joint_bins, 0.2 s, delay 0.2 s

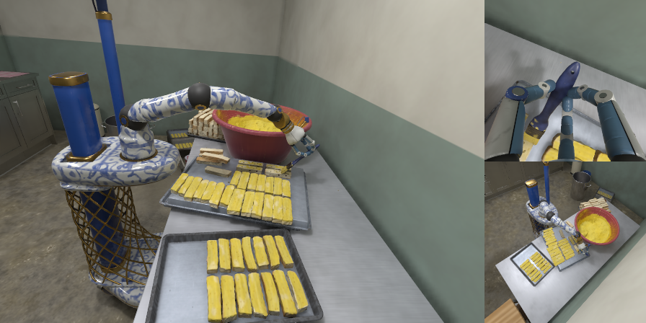R joints 26 63 54 67 92 -33 -31, 837 -8 1034, 75 -3 -66, -11 -99 -8, 16, tips 0 -26 147, 7 8 142, -7 9 142. Torso joints 584. Base. Camera 455 -985 1489, 7 88 -47, 100 -4 7

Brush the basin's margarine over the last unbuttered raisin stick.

130 123 126 141 117 130 145 1 128 128 128 128 128 128 128 128 128 128 128 128 128
